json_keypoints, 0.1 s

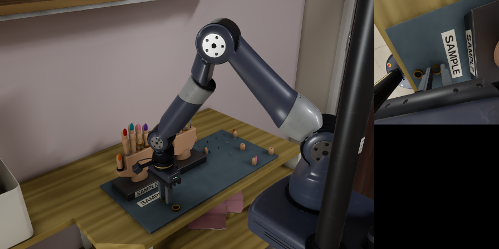R 440 236 29, 1 0 -100, 100 1 1, 23. Base. Camera -308 746 745, 69 -56 -45, -64 -77 -3
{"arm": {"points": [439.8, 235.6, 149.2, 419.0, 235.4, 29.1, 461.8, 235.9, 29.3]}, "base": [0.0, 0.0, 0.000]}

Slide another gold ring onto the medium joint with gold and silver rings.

{"arm": {"points": [447.9, 224.1, 178.5, 438.0, 225.4, 58.5, 457.9, 225.6, 58.5]}, "base": [-0.1, 0.2, 0.000]}
